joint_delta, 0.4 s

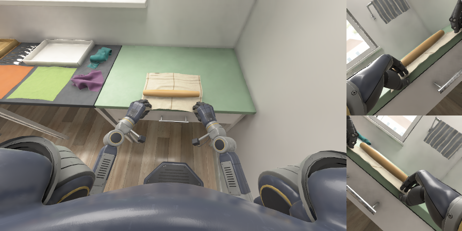R joints -13 -25 4 118 37 -17 -36, 435 -101 804, 62 23 -75, 70 25 66, 10, tips 15 35 124, 21 59 126, 4 61 126, -12 57 122, -28 59 110. L joints -30 -29 28 118 63 -20 -51, 435 157 804, 62 -24 -75, -70 26 -66, 10, tips 15 -35 125, 21 -60 126, 4 -61 126, -12 -58 121, -27 -60 110. Torso joints 491. Base. Head 3 60. Camera 97 4 1335, 50 2 -87, 5 -100 0

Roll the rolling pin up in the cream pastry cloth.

R600545423535358349608490t501517493i499489496m501494497r500495500l500495500 L584566462538292346664490t502481493i498514496m500506497r500505500l500505500 B500500500
